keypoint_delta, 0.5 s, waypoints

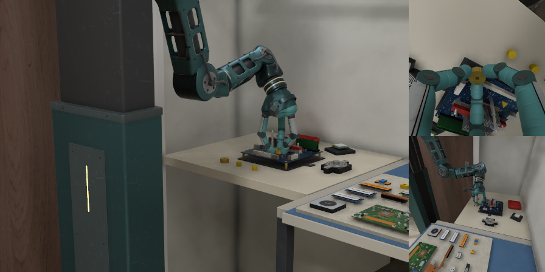R 199 433 1705, 1 100 0, -71 0 71, 18, tips 0 -17 152, 15 9 152, -16 9 152. Base. Camera 496, 0 23 97, 100 1 0

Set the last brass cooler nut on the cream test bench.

R472545467490499510510499490t500514493i481489489m520489488 B500500500
